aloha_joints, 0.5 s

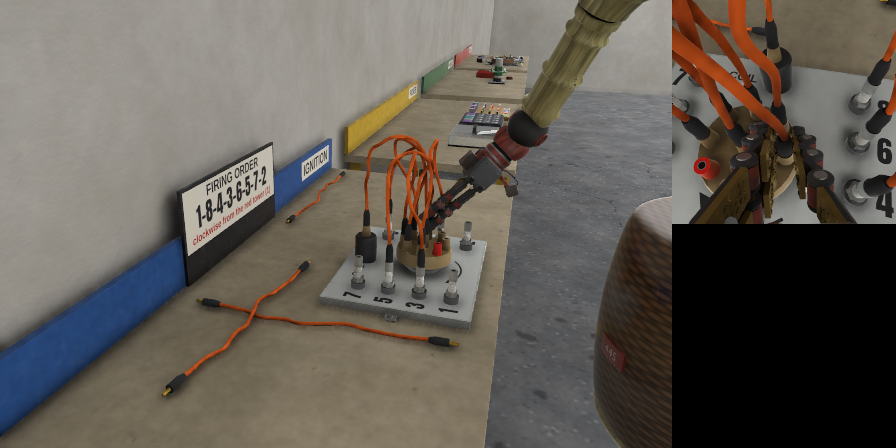R joints 73 7 86 55 74 41 -129, 373 -503 124, 68 -5 -73, -9 -100 -2, 13. Torso joints 401. Base. Camera 618 663 572, -3 -93 -37, -100 2 1
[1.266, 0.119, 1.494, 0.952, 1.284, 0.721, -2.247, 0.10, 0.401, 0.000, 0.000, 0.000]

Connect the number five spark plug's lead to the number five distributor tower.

[1.266, 0.121, 1.489, 0.954, 1.278, 0.722, -2.239, 0.20, 0.401, 0.000, 0.000, 0.000]
